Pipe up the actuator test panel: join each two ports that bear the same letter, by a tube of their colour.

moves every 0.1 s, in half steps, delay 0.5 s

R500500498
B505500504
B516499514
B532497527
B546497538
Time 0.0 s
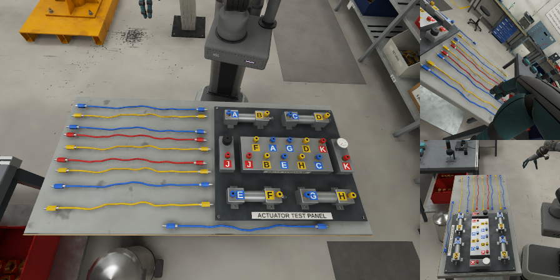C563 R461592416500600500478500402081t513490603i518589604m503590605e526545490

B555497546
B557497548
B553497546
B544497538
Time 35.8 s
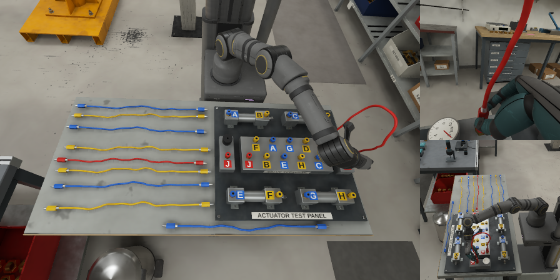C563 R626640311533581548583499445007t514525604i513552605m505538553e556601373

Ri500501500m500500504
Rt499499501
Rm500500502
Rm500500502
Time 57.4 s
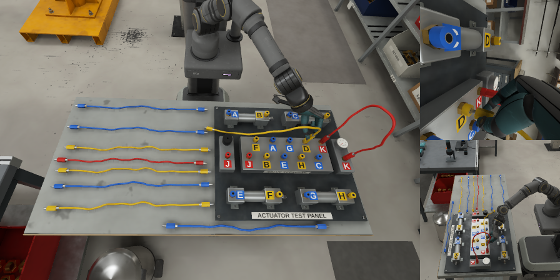C563 R595641329512572431598503520002t512529604i515550605m506538552e524587418

hold
hold
hold
hold
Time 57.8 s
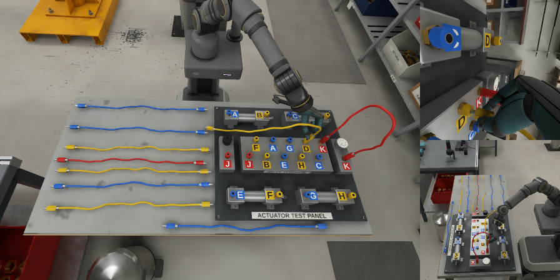C563 R595641329512572431598503520002t512529604i513549605m506538552e524587418

R496506498
R494510496
R494514496
R494518496
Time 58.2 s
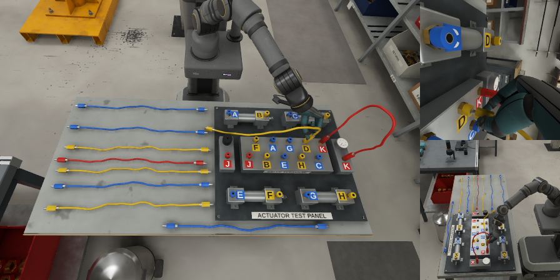C563 R595641329512572431598503520002t512529604i513549605m506538552e524587418

hold
hold
R496512496
hold
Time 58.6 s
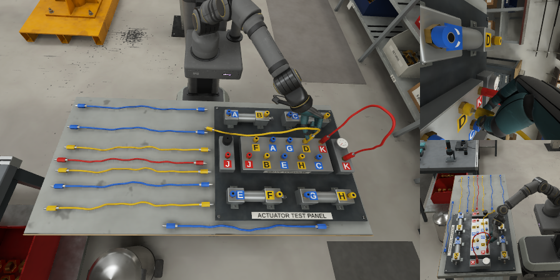C563 R595642329512571431598503520002t512529604i513550605m506538552e523587418

hold
hold
R496514496
R494516496t505520492i504481492
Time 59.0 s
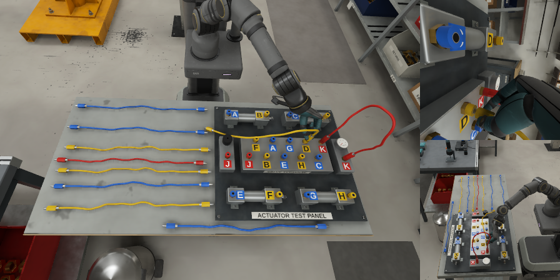C563 R595642329512571431598503520002t512530604i513550605m506538552e523588418

R496510496t502507498i501493498
R498500496t500499500i500501500
R500492498504500500500t500498500
R500484502504500498500t500498500i500501500
R498476506506500498500t500498500i500501500
R498472510508500496500t500497500i500503500
R498476506
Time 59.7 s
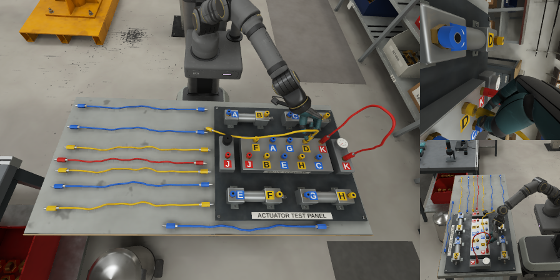C563 R595643329512571431598503520003t511529604i513551605m506538552e523588418

R500482500i500501500
R500490496t501498500m500499504
Rm500498506
Ri500501500m500498506
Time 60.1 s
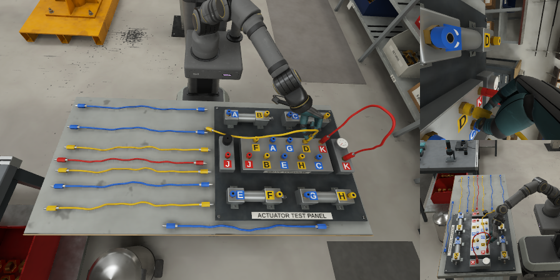C563 R595640330513573433598502520007t512526604i513553605m506538552e523587419

Rm499500504
Rm499500502
R498498498m500500502
R496496494m500500502
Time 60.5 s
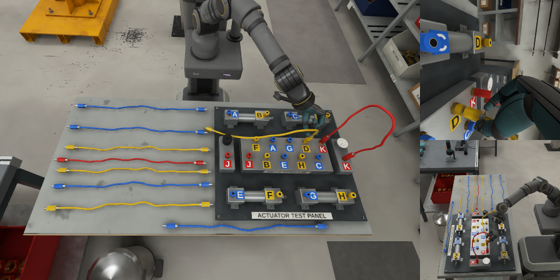C563 R595637330514574435598500520010t512524604i513554605m506537554e523587419

R496494492t501503500i500498500m500501503
Rt500505500i500496500
R498496496i500495500
Rt500504500i500495500
Rt500504500i500495500
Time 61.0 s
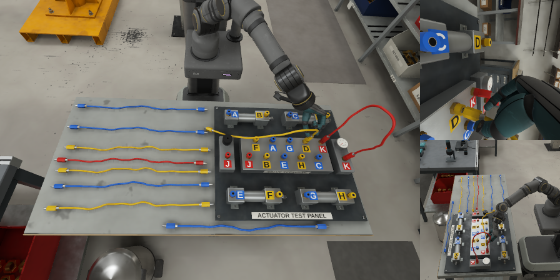C563 R595637330514574435598500520010t512523604i513556605m505536560e523587419

Rt500504500i501495500
Rt500504500i501495500
Rt500501500i500498500
Rt501509497i502490496m500500499
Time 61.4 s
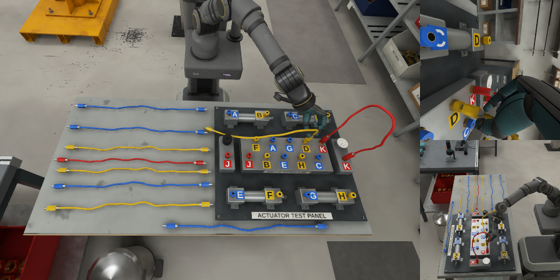C563 R595637329513574435598500520004t513527604i513552605m505537562e524588418

Rt502518493i503482492m500500497
R498500500t502523490i504477489
R498504500i503477489m500500497
R498508500t502522490m500500497
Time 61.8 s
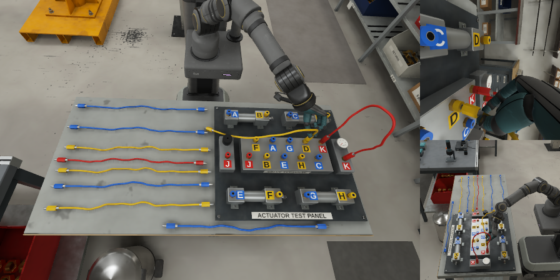C563 R595637329514574435598500520000t513530605i514548606m505537562e524588418

R498512500t503524490i504476488
R500516500t503524489m500500497
R500518498
R498520498m500500498
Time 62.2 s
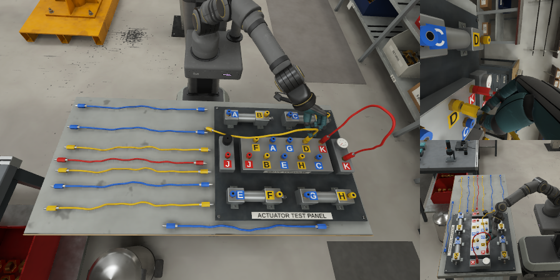C563 R595637329514574435598500520000t513532604i515546606m505537560e524587418

Rm500500498
R498518498
hold
Ri505475487m500501498
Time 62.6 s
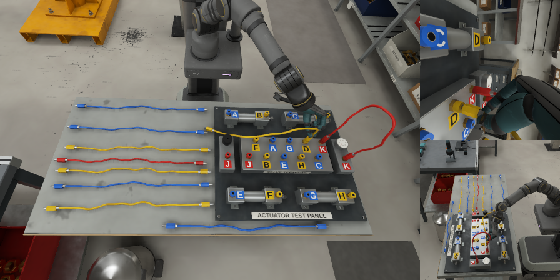C563 R595637329514574434598500520000t512532604i513547606m505537556e523588418

hold
hold
hold
R496520496
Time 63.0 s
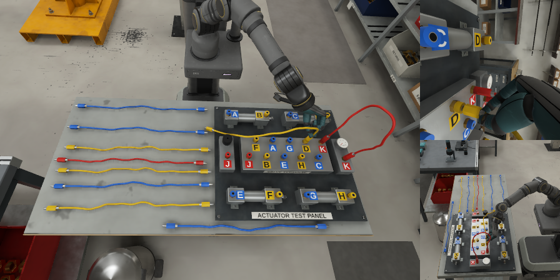C563 R595638329514574434598499520000t511533604i513547606m505537554e523588418

R496524496
R496528496
R498528496
R496530496
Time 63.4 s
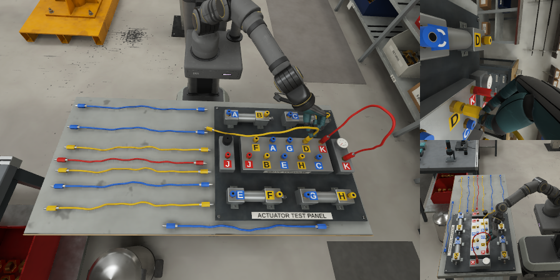C563 R595638329514574434598499520000t511533604i513547606m505538553e523588418

R496526494
R494526494
R494524494
R496514496
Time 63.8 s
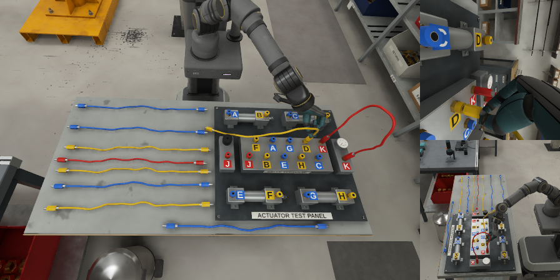C563 R595639329514574434598499520000t510533604i513547606m505538553e523588418

R498500496
R500492498
R498484498
R498484500
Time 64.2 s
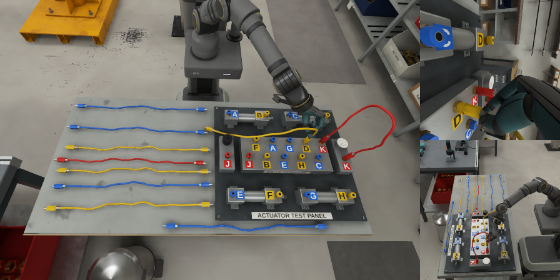C563 R595639329514573434598499520000t510533604i513547606m505538553e523588417

hold
Rt503520492i504478490
Rt503521490i504477488
Rt503523489i504476487
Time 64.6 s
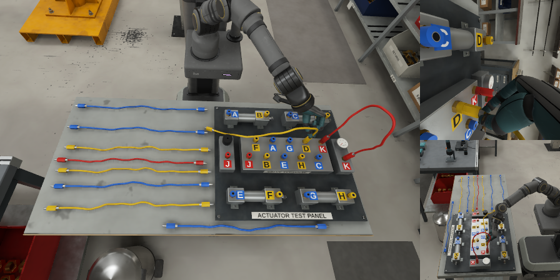C563 R595638329514575435598500520000t512533604i514546606m505538553e523588418

R498498502
Ri504475487
hold
hold
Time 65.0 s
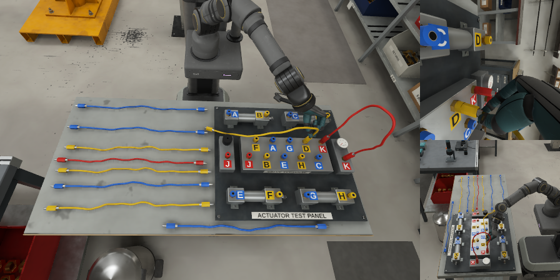C563 R595638329513575435598500520000t512533604i514546606m505538553e524588418

hold
Rt503518492i503481491m500500501
Rt501504498i500495497m500499505
Rt501492500i499508499m500499506
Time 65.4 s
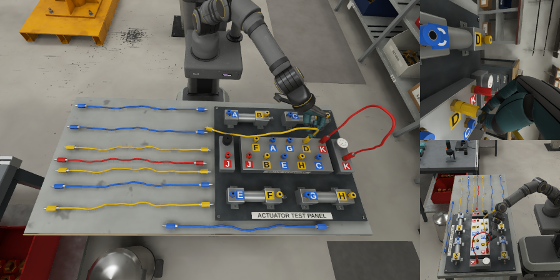C563 R595638328514574435598500520000t512533604i514546606m505538553e523588418

Rt500490500i499511499m500499507
Rt500490500i499511500
Rt500494501i500506501m500499503
Rt500498500m500500502
R498498500i500499500
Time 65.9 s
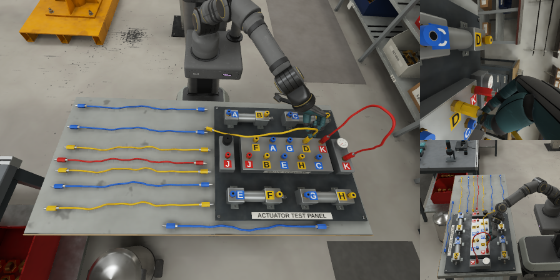C563 R595638329514574435598500520000t513530604i513547605m505537557e524588418

R494482512t500501500
R489458530502504500500
R476436553504512500500
R459426570508522500500
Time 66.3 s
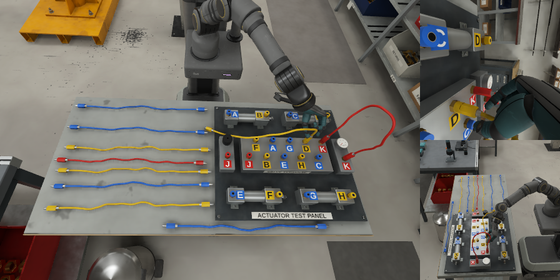C563 R595638329514574435598500520013t513521604i513558605m505536562e524588418

R437434572512534498500
R418448567516546495500
R406464557520552495500
R400476546520556493500
R395488534520558493500
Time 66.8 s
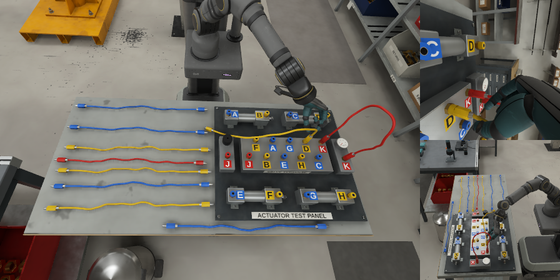C563 R593630335511575435599500516012t513522604i513557605m505536562e521579427

R395496526520560491500
R397504516518560491500
R398508508516562491500
R404512499514562493500
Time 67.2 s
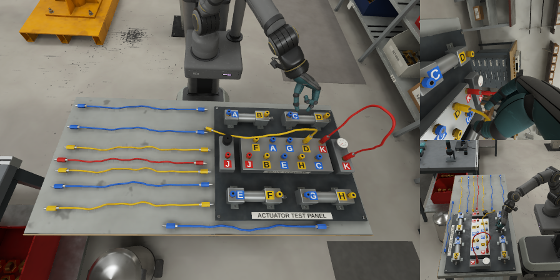C563 R578622347496581441599497489012t513522605i513557605m505536562e515569443

R408516493512564494500
R411520487510566496500
R415524481508568496500
R421528477508568496500
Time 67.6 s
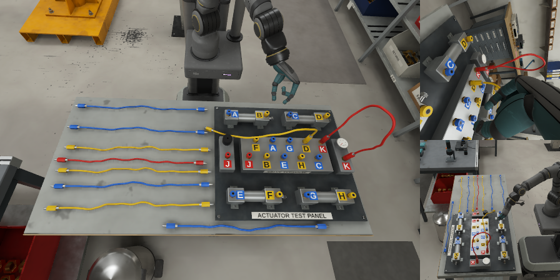C563 R560621351482587455589495455012t513522605i513557605m505536562e510566452

R425532475506568498500
R431534474506568498500
R435536474504570498500
R441540476502570496500
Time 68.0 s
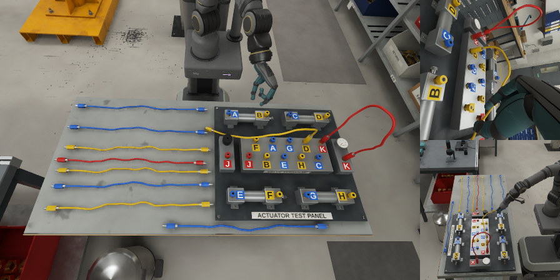C563 R543625351471591470565496424012t513522605i513557605m505536562e509566453

R445542476502570498500
R447544478500568498500
R449546478500566498500
R455546482500560498500
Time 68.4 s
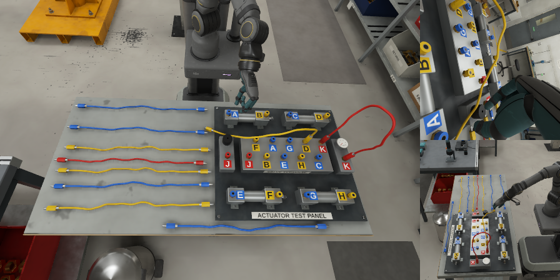C563 R530630347464592488529499404012t513522605i513557605m505536562e512568448

R462544487500554498500
R470544493500540498500
R476544499498528498500
R484532501498516498500
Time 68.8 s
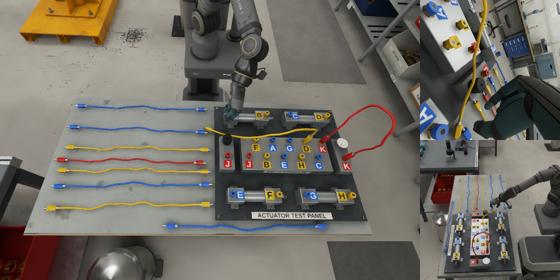C563 R521638344464593505487500401012t513522605i513557605m505536562e518572439

hold
R496504500500502500500
hold
hold
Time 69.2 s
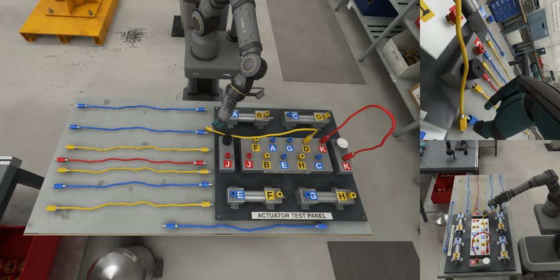C563 R514646342468594515457500410012t513522605i513557605m505536562e523576432

R498502498508498496500
R496506496516494489500
R492514492527492479500
R490520490535488473500
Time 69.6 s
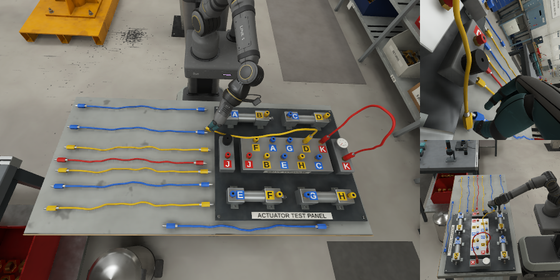C563 R513649342469594516452500412012t513522605i513557605m505536562e523577431

R490524488543488468500
R490526488545486466500
R490526492539488471500
R490528498531490475500
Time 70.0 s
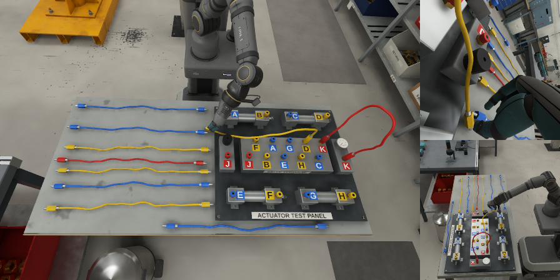C563 R513650342474594523455510411012t513522605i513557605m505536562e522578429

R494524504
R496520508510498494500t500503500i500498500
Rt500505500i500496500
R498506504
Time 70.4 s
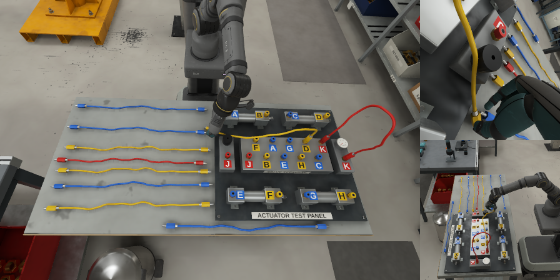C563 R511655341488588546466540415012t513522605i513557605m505536562e516584418

Rt500505500i500496500
Rt500505500i500496500
Rt500503500i500496500
Rt500505498i501495498
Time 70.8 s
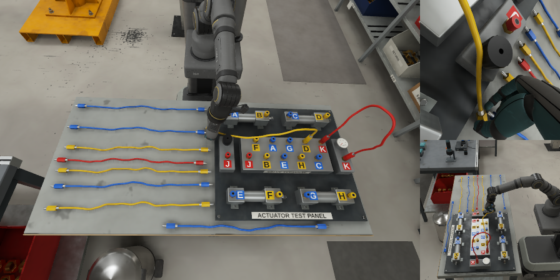C563 R511658342492585553471549418009t513524605i513555605m505536562e513587415

Rt502516494i503485494m500500498
Rt503525489i505477489m500500497
Rt503527487i504476488
R498498500i505475488m500500497
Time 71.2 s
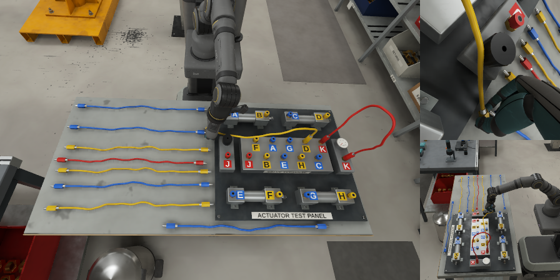C563 R511659342492585553471549418004t513528605i513552606m505536562e513587415

R498490500
R498478500t503525488m500500497
R500454500
R500432500
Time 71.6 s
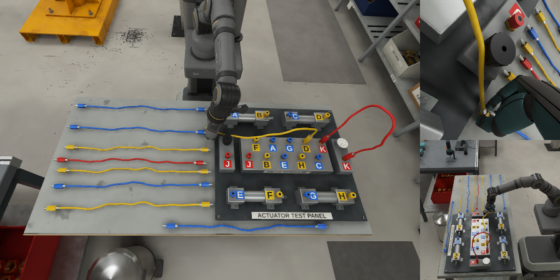C563 R511659342492585553471549418001t513530604i513550605m506537560e513587415

R500426500m500500498
R498436500
R498460500
Ri505475487m500500498
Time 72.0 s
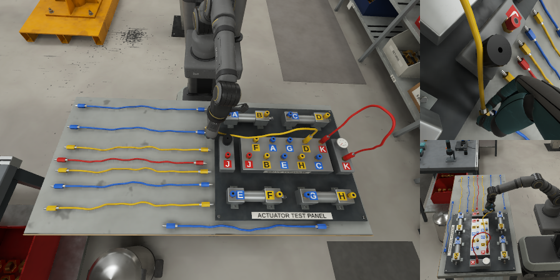C563 R511655342492585553471549418001t513530604i513551605m506537557e513586416

hold
hold
hold
hold
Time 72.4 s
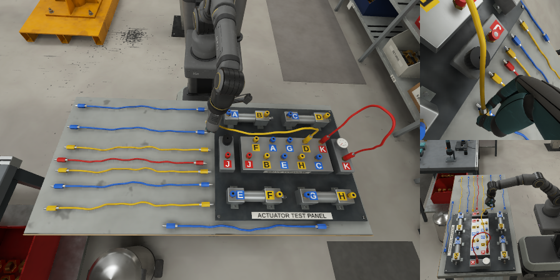C563 R511644342492585553471549418001t513530604i513551605m506537555e513585417

R510482504494506494500
R524464509488514488500
R551448518477524483500
R575446527471530479500
R597446534467534475500
R611450536463534473500
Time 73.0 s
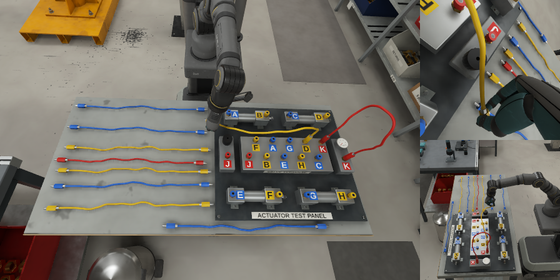C563 R511644342493585553471549418001t513530604i513550605m506537553e513584418

R621454536463532473500
R627458533463528475500
R633464531463526475500
R637468527463524477500
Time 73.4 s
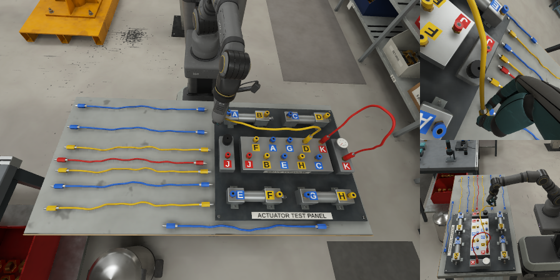C563 R521635345508591540464540416001t513530604i513550605m506537553e514576429

R641474525463522477500
R643478523465520479500
R645484521465518479500
R647490517465516479500
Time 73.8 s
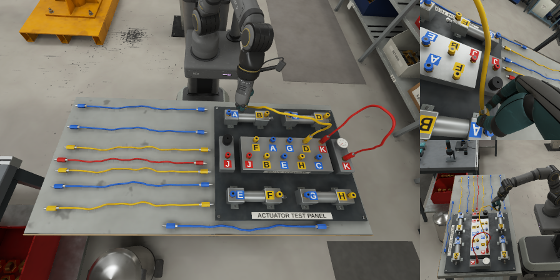C563 R543628350528595516453528416001t513530604i513550605m506537553e515570442

R647498513465516479500
R648506509467516479500
R646516505467518479500
R640524503469518481500e602558494
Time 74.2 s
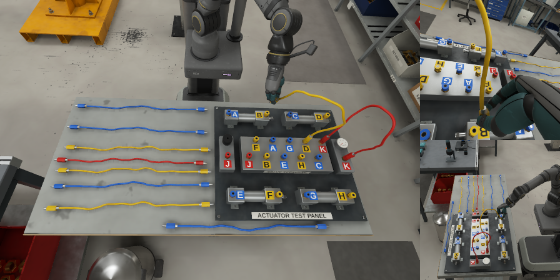C563 R569623354541591490445516418001t513530604i513550605m506537553e519569446

R622534502471516483500
R600542500473512485500
R564550498480508489500
R534554499488504492500
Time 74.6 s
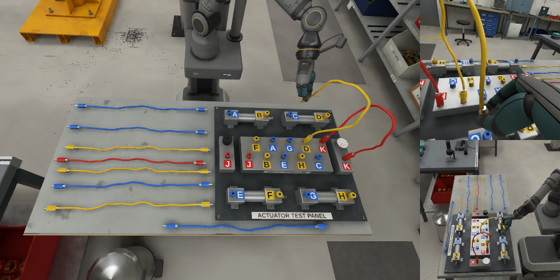C563 R596623356549581468438506422001t513530604i513550605m506537553e531574444

R510538498494502496500
hold
hold
hold
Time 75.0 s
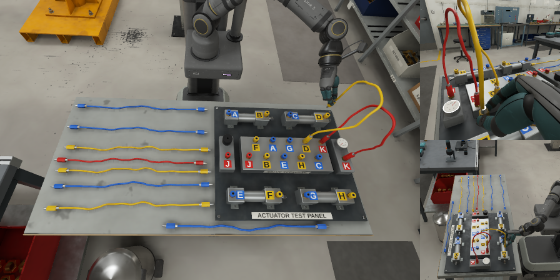C563 R617629355552570451432500427001t513530604i513550605m506537553e547585444

hold
hold
hold
hold
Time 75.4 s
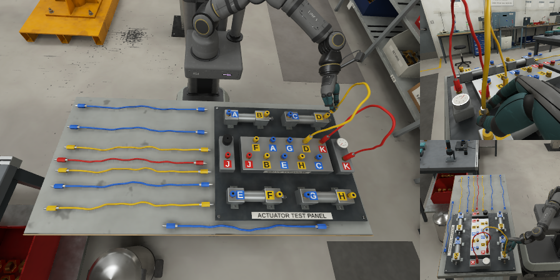C563 R620635355553566447431498428001t513530604i513550605m506537553e550588444

R496504500502500502500
R496506500504500502500
R496508500
R496506498502500502500
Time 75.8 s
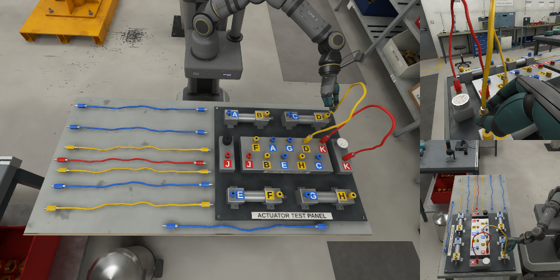C563 R620635355553566447431498428001t513530604i513550605m506537553e549588444

R498506498
R498506498
R498508500
R498508500
R498508498
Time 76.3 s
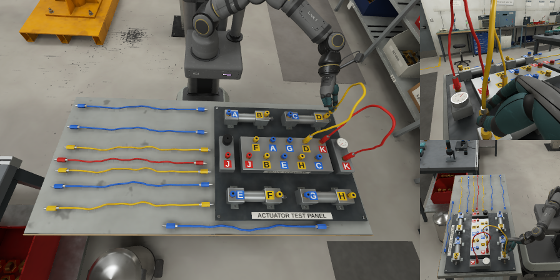C563 R619636355553568448431499428001t513530604i513550605m506537553e550588444

R498506498
hold
hold
hold
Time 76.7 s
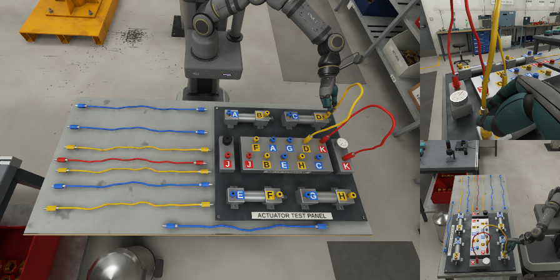C563 R619637355552568448431498428001t513530604i513550605m506537553e550588444

R500508500
R500512500
R500518500
R500520500
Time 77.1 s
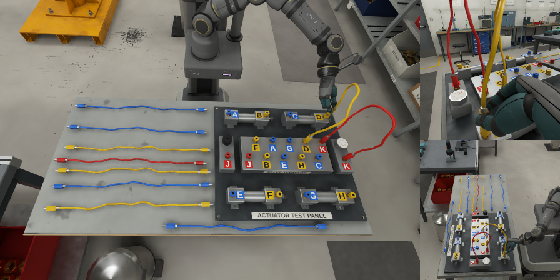C563 R619638355552568448431498428001t514530604i513550605m506537553e550588444

hold
R502514500
R502512500502500500500
hold
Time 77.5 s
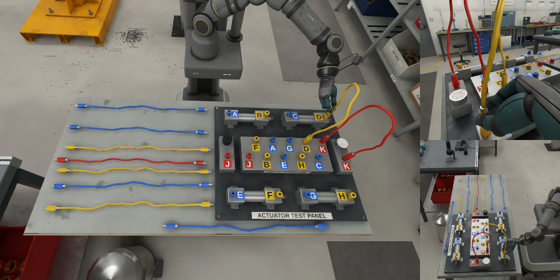C563 R619638355552568448431498428001t515530604i514550605m506537553e550588444

hold
R502514500
R502516500t498519492i503481492m500501499
R502510500t499507498i501493498m500501500
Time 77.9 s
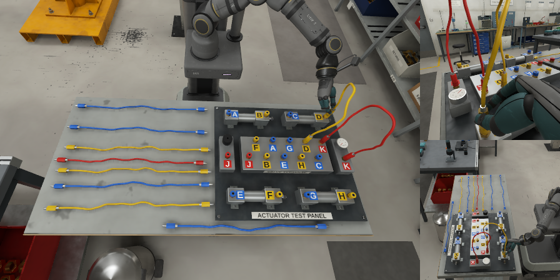C563 R619639355552568448430498428001t516530604i514550605m506537553e550589444

R502500500504500502500t499500500i499500500m500499500
R500492498510500510500t499499500i498501500m500499501
R498486498521500519500t499498500i499501500
R494482500531500529500t500498500i500502500
R492480502537500533500t500498500
